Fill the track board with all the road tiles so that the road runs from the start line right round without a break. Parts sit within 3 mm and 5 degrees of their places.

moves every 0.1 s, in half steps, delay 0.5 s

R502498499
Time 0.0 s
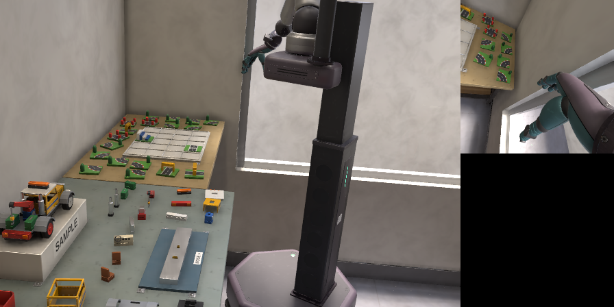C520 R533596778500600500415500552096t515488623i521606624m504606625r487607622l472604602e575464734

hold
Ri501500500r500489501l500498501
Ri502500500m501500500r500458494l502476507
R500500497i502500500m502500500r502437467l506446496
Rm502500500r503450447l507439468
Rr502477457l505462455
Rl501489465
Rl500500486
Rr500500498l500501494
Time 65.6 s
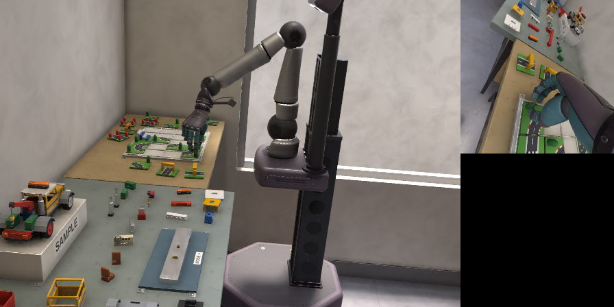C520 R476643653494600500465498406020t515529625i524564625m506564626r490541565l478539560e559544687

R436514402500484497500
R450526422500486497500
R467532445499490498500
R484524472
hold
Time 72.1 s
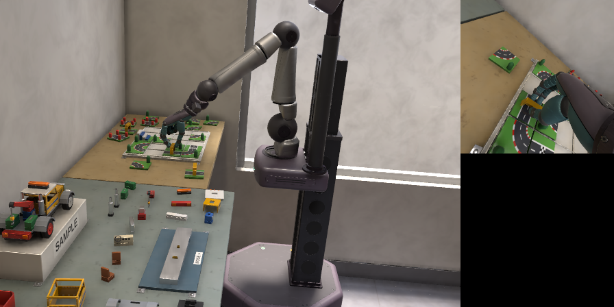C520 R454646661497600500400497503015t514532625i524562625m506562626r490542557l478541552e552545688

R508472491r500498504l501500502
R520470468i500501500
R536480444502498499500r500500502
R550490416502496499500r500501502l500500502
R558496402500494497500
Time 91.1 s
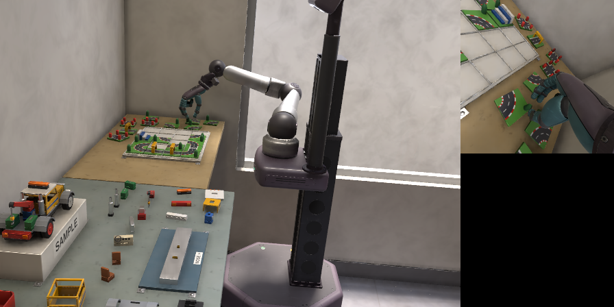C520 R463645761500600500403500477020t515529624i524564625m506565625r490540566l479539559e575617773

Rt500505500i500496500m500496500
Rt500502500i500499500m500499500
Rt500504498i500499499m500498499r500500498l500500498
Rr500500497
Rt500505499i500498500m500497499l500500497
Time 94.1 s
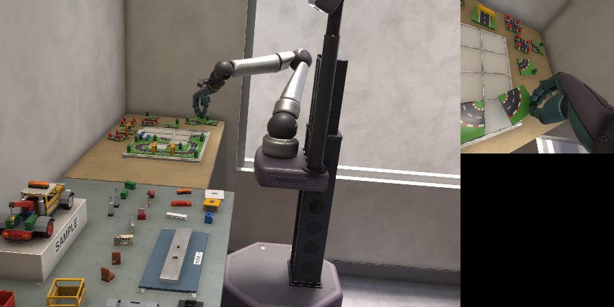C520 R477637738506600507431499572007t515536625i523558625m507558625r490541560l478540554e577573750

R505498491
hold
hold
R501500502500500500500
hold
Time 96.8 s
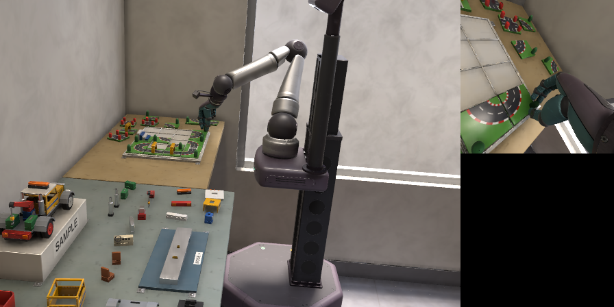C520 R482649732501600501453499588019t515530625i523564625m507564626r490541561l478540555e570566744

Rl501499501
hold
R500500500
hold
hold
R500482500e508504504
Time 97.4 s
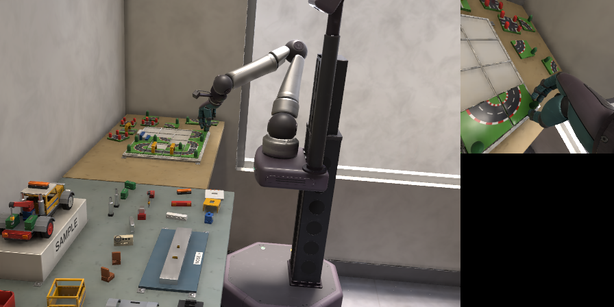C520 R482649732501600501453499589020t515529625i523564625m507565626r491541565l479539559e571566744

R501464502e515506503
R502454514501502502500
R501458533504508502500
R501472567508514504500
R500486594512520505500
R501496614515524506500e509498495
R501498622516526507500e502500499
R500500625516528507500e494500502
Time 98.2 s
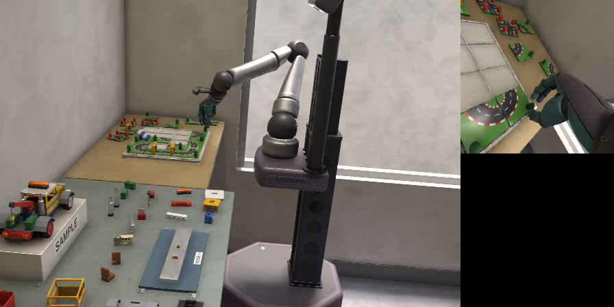C520 R482644733501600502454499589020t515529625i523564625m507565626r491541565l479539559e574567744

R502500626516528507500e488500502
R501504622518528506500e482504510
R501508617518526506500e477508516
R500518594514520504500e475514521
R500524565509514505500e478514521
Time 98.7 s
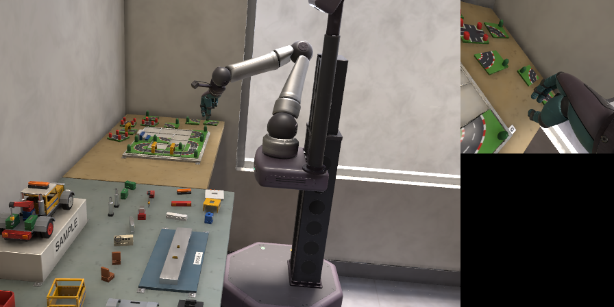C520 R482641756498599511469489594021t515529625i523564625m507565626r491541566l479539559e576566743

R500520534
R500510516504504502500
hold
hold
hold
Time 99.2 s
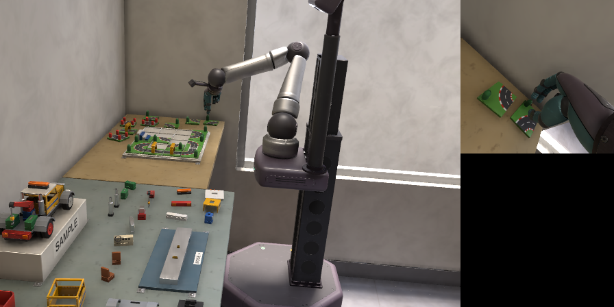C520 R482643781498597522488478597021t515529625i523564625m507565626r491541566l479539559e572569747

R500514497
R500528497
R500536497
R500530500t500506500i500496501m500494500
R500522497
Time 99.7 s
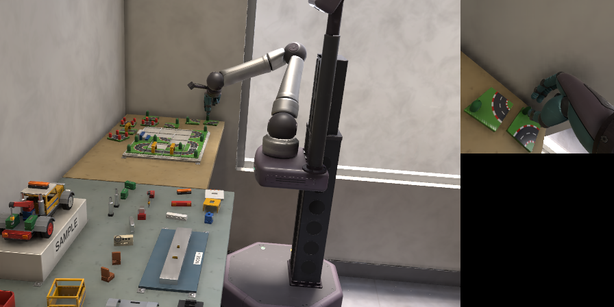C520 R482645784498597525490475596020t515529625i523564625m507564626r491541566l479539559e571569748

R502514499t500506500i500495500m500494500
Rt500502499m500498499
R502502499t500505498i500496498m499497498r500500499l500500499
Rt500504498i500498499r499500497l500500498
Rt500504499m500497499l500500497
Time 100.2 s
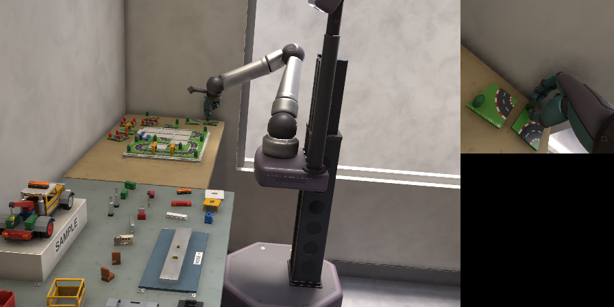C520 R482651784498597525490475596016t515532625i523563626m507562626r491541566l479539559e568571750

Ri500499500r500500497
R500496500r500501498l500501498
R500480500e507498496
R500460497e513490487
R496438485e514480476
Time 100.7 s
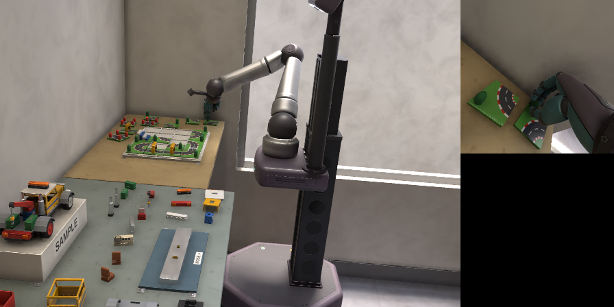C520 R482652784498597525490475596008t515535624i524558625m506559625r490540564l479539558e568571750

R487426469501498502500e507470468
R471434443503496503500e487470469
R460454421503494503500e468472474
R450478403505494503500e449480483
R448490397505494503500e436482486
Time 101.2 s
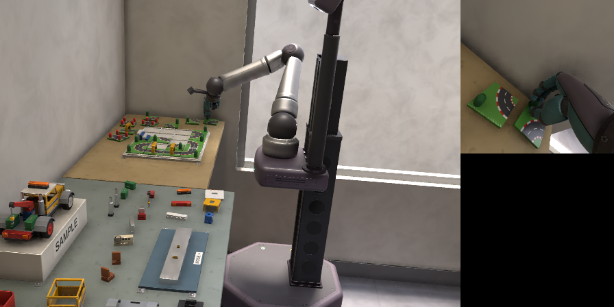C520 R482649784498597524490475596008t515535624i524558625m507558625r490541561l478540555e570570748

R445498394505494503500e429486487
R448500395505494503500e425488485
R448500395504492505500e422492485
R448498395505492506500e418494483
R448498397505494506500e415498480
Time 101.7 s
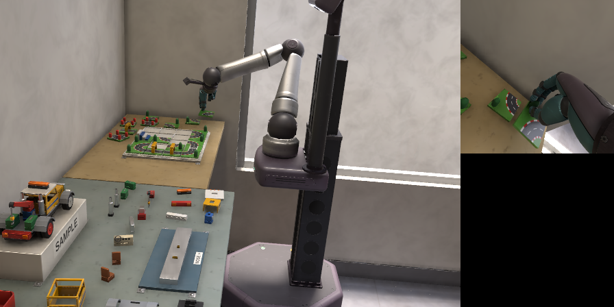C520 R474638769495596527488473595008t515535624i524558625m507558625r490541561l478540555e563564743

R450500403505494503500e415502480
R461500423503496503500e432504481
R474500444501496502500e452504486
R487498469
hold
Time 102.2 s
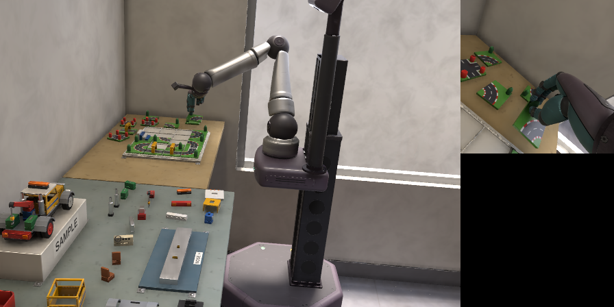C520 R462638747490595530484468593008t515535624i524558625m507558625r490541561l478540555e545562740

hold
hold
R500518503499502498500
R498536504496504498500
R497546505
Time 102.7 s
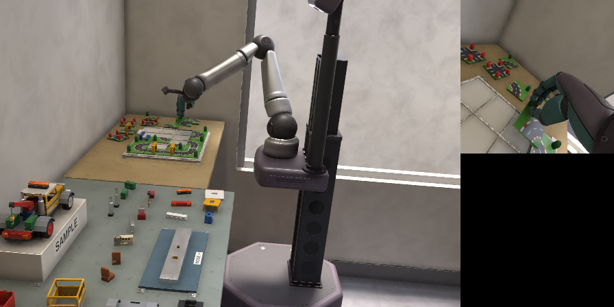C520 R454638733488594532482466592008t515535624i524558625m507558625r490541561l478540555e535563737

R498542504e474522516
R501530502
R503520497
R508510494
R509506492499500498500
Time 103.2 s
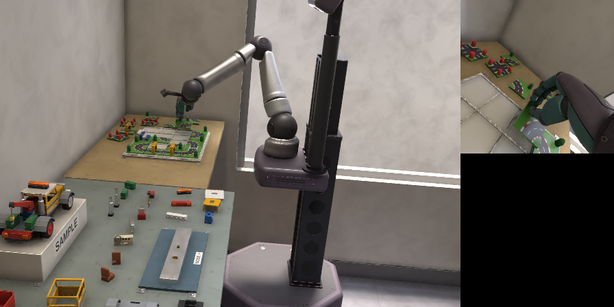C520 R454643733489595531483468593008t515535624i524558625m507558625r490541561l478540555e532565738

R503510497491500492500
R497516505486500486500t500502500m500499500
R495514507486500486500t499500500m500499500
Rt500498500i500501500m500501500
Rt500496500i500503500m500503500
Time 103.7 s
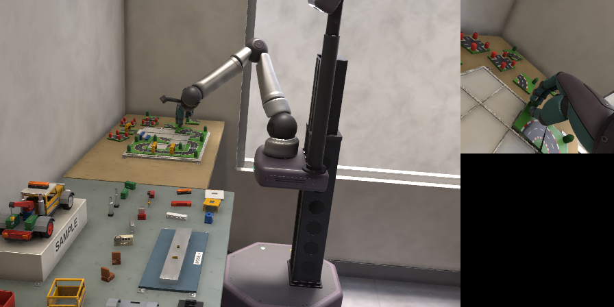C520 R455647733489595530483468593008t515535624i524558625m507558625r490541561l478540555e530567739

Rt500495500i500504500m500504500
Rt500497500
Rt500498500i500502500m500502500r500500501l500500501
Rr500500502
R501496502i500501500
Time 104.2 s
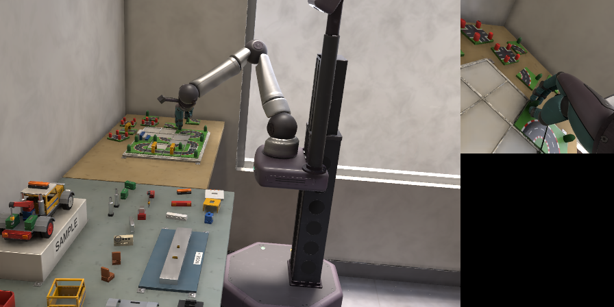C520 R454650733496597523481477595011t515534624i524560625m507560626r490541561l478540555e529568741

R501480502l500499501
R503460503e523488496
R500440516497496500500r500500502l500500501e541484499
R494434534492490499500i500501500l501500502e557488509
R487448568485480494500t500499500e573502531
R482472596478470492500r500499501e575524552
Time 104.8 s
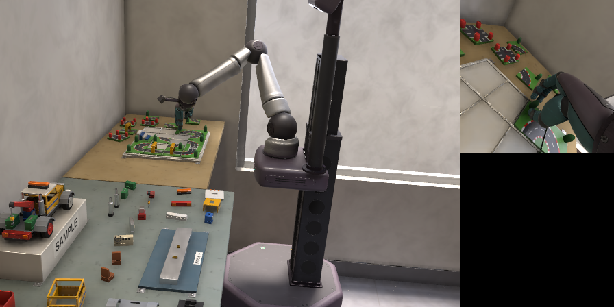C520 R454649734496597523481477595018t515530624i524563625m507564626r490541563l478540557e530568741

R478504617475464492500r500499501l500500501e569548570
R477524619475464492500e557562575
R482538596479470494500e537562563
R487540568486478496500e520552546
R494528536492488499500
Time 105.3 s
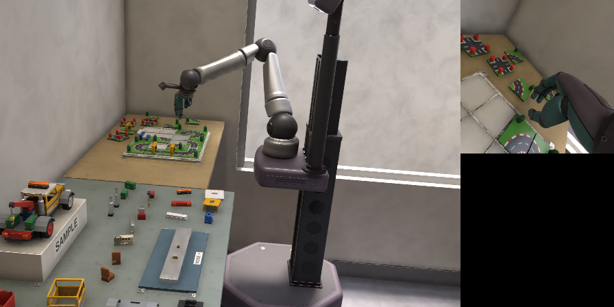C520 R452638743497599515471485594019t515529624i524564625m507564626r490541565l479539559e542567745

hold
R501502504
hold
R502500499
R502502499
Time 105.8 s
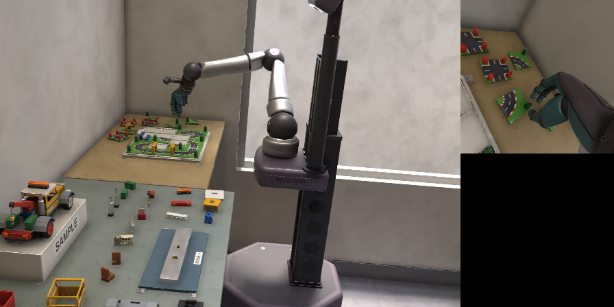C520 R448645762500600500452500588020t515529624i524564625m507564626r490540566l478539559e550579757

R502514496
R502526496
R502532496
R502530499t500504500i500496500m500494499
R502522499
R502514499t500504500i500495500m500494500
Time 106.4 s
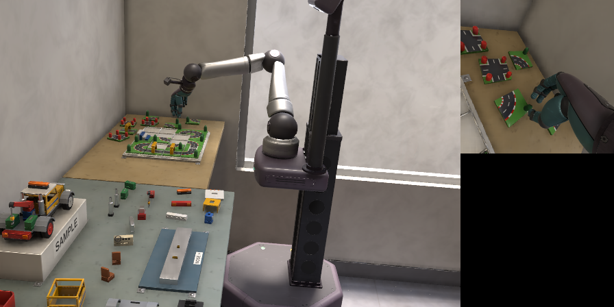C520 R448646762500600500452500587020t515529624i524564625m507564626r490540566l478539559e550580758

R502506499t500504500i500495500
Rt500504500m499500500
Rt500502499i499500499m499499499
Rt500502499m500498499r500500498l501500498
Rt500504499i499498500m500495499r500500497
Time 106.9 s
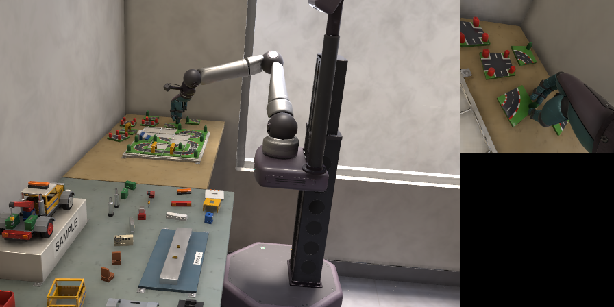C520 R448652762500600500452500587011t515533624i524560625m507558625r490540566l478539559e549581759

R502496499i500498500l501500497
R502480499r500500497e502498499
R502460496r500501498l500500498e503490495
R501436483502502499500r500501498e503478485
R500424466503502497500m500497499l500501499e495466473
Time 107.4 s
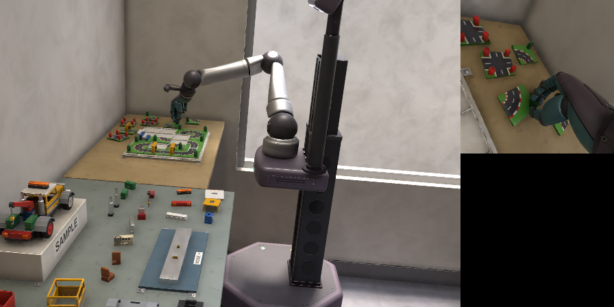C520 R448652762500600500452500587008t515534624i523558625m506557625r490540564l479539558e549581759

R499434433506502495500e478460464
R497454406509504492500e460460458
R497476388509504489500e444464455
R497490385508506491500e439470455
R498496408506504492500t500505499e446478464
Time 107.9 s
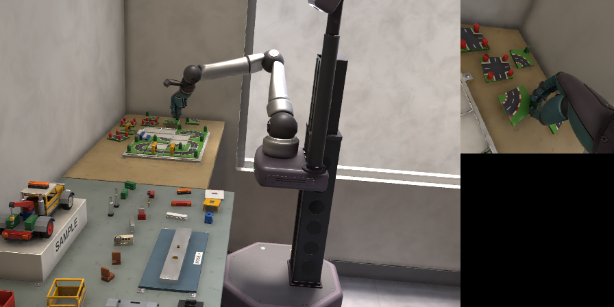C520 R448644760500600500452500588008t515534624i523557625m506556626r490541561l479540555e549578756

R499498433m500496498r500501499l500500499e460486474
R502498465503502497500t500506498i500498500e477494485
R501500483r500501499e489498493
hold
R500500500499500498500
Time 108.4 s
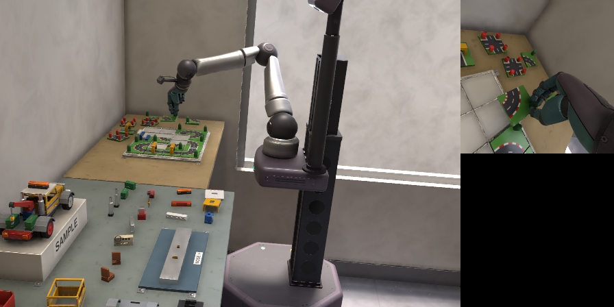C520 R447638739507600506455497589008t515534624i523557625m506556626r490541561l479540555e539570747

R501498502
hold
hold
hold
hold
